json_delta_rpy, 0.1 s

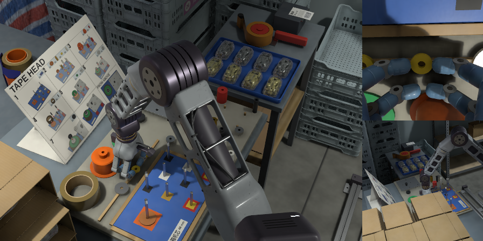R 788 -236 23, 1 -1 -100, 0 100 -1, 23, tips 18 -20 130, 18 19 130, -18 11 131, -18 -11 130. Base. Camera 232 489 1169, 32 -61 -72, -89 -46 0

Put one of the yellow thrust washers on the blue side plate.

{"arm": {"position": {"x": 0.0, "y": 0.0, "z": -0.4}, "grip": 0.19, "middle": {"middle_x": 0.0, "middle_y": -1.4, "middle_z": 0.0}, "ring": {"ring_x": 0.0, "ring_y": 1.4, "ring_z": 0.0}}}
